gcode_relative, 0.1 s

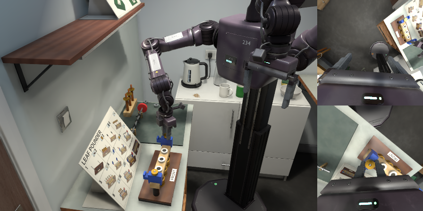R 429 -152 165, 0 0 -100, 15 99 0, 29. L 431 299 575, 0 0 -100, 0 -100 0, 110. Base. Camera 1044 599 930, -52 -68 -52, -78 63 -4

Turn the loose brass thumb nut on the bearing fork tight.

T1 G91 G1 X0.4 Y-0.2 Z-0.2 A0.0 B0.0 C0.0 S43.2
T2 G91 G1 X0.5 Y0.0 Z-0.2
